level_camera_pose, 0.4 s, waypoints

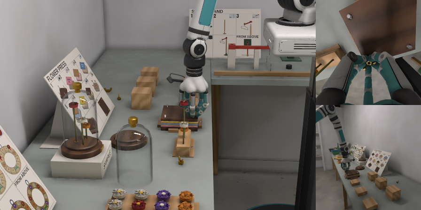R 125 658 1658, 0 100 0, 99 1 17, 13, tips 0 -12 144, 12 -6 144, 9 13 145, -9 12 145, -12 -5 144. Base. Camera 730, -1 35 94, 100 1 0
R531664665500600500599501517013t500500500i500500500m500500500r500500500l500500500 B500500500

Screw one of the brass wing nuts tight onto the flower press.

R531665665500600500599500517000t500501499i497508497m493489493r508491493l503505497
